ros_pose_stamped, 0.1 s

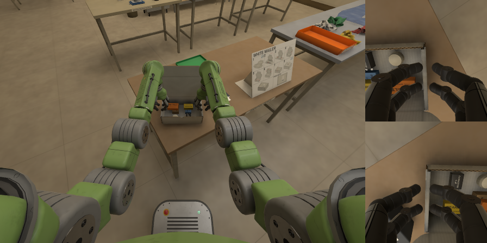R 646 -121 115, 2 -1 -100, -6 100 -1, 13, tips 19 -16 145, 18 14 144, -18 13 144, -18 -14 144. L 646 131 115, 2 1 -100, 6 100 1, 13, tips 19 16 145, 18 -13 144, -18 -14 144, -18 14 144. Base. Head 0 55. Camera 106 0 742, 57 0 -82, 0 -100 0
right_pose: {position: {x: 0.6459, y: -0.1214, z: 0.1152}, orientation: {x: -0.028, y: 1.000, z: -0.003, w: 0.009}}
right_gripper: {position: 0.0133}
right_thumb: {thumb_x: 0.0186, thumb_y: -0.0156, thumb_z: 0.1448}
right_index: {index_x: 0.0184, index_y: 0.0137, index_z: 0.1442}
right_middle: {middle_x: -0.0184, middle_y: 0.0131, middle_z: 0.1438}
right_ring: {ring_x: -0.0184, ring_y: -0.0139, ring_z: 0.1438}
left_pose: {position: {x: 0.6463, y: 0.1307, z: 0.1146}, orientation: {x: 0.031, y: 0.999, z: 0.003, w: 0.011}}
left_gripper: {position: 0.0134}
left_thumb: {thumb_x: 0.0186, thumb_y: 0.0162, thumb_z: 0.1447}
left_index: {index_x: 0.0184, index_y: -0.0132, index_z: 0.1437}
left_middle: {middle_x: -0.0184, middle_y: -0.0138, middle_z: 0.1438}
left_ring: {ring_x: -0.0184, ring_y: 0.0136, ring_z: 0.1438}
base: {forward: 0.0000, left: 0.0000, turn_left: 0.000}
head: {pan: 0.000, tilt: 0.961}

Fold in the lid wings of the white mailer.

right_pose: {position: {x: 0.6467, y: -0.1223, z: 0.1242}, orientation: {x: -0.107, y: 0.994, z: -0.007, w: 0.022}}
right_gripper: {position: 0.0254}
right_thumb: {thumb_x: 0.0186, thumb_y: -0.0210, thumb_z: 0.1469}
right_index: {index_x: 0.0184, index_y: 0.0206, index_z: 0.1467}
right_middle: {middle_x: -0.0184, middle_y: 0.0210, middle_z: 0.1465}
right_ring: {ring_x: -0.0184, ring_y: -0.0215, ring_z: 0.1465}
left_pose: {position: {x: 0.6470, y: 0.1319, z: 0.1247}, orientation: {x: 0.110, y: 0.994, z: 0.011, w: 0.019}}
left_gripper: {position: 0.0156}
left_thumb: {thumb_x: 0.0186, thumb_y: 0.0212, thumb_z: 0.1467}
left_index: {index_x: 0.0184, index_y: -0.0212, index_z: 0.1467}
left_middle: {middle_x: -0.0184, middle_y: -0.0208, middle_z: 0.1468}
left_ring: {ring_x: -0.0184, ring_y: 0.0206, ring_z: 0.1468}
head: {pan: 0.001, tilt: 0.961}
